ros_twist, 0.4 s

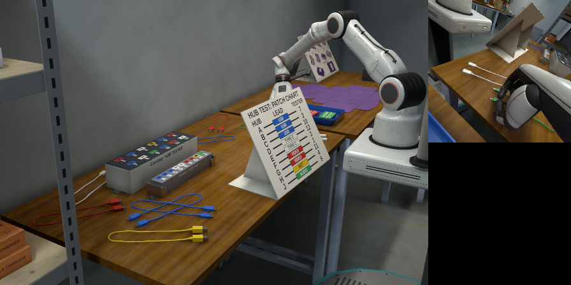R 523 -213 897, -21 -2 -98, -26 97 4, 0, tips 24 53 154, 26 79 157, 9 64 91, -14 60 81, -31 59 73. Base. Camera -183 1638 1560, 48 -80 -36, -86 -51 1

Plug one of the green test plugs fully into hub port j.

twist: {linear: {x: 0.000, y: -0.002, z: -0.029}, angular: {x: 0.00, y: 0.00, z: 0.00}}
gripper: {position: 0.000}
thumb: {thumb_x: 0.000, thumb_y: 0.000, thumb_z: 0.000}
index: {index_x: 0.000, index_y: 0.000, index_z: 0.000}
middle: {middle_x: 0.000, middle_y: 0.000, middle_z: 0.000}
ring: {ring_x: 0.000, ring_y: 0.000, ring_z: 0.000}
little: {little_x: 0.000, little_y: 0.000, little_z: 0.000}
cmd_vel: {linear: {x: 0.000, y: 0.000}, angular: {z: 0.000}}
